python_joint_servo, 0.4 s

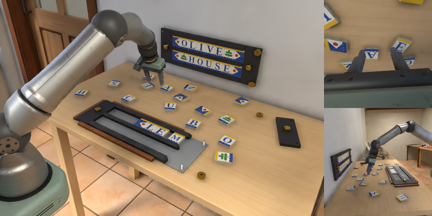R joints 25 51 45 82 -46 46 24, 713 31 933, 31 4 -95, -13 99 0, 56. Torso joints 510. Base. Camera -205 -672 1512, 69 50 -53, 59 -81 0
arm.servo_j([0.440, 0.887, 0.790, 1.426, -0.808, 0.804, 0.423])
arm.gripper.move(0.056)
torso.move(0.510)
base.move(0.000, 0.000, 0.000)

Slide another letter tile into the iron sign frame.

arm.servo_j([0.200, 1.035, 0.735, 1.111, -0.855, 0.803, 0.431])
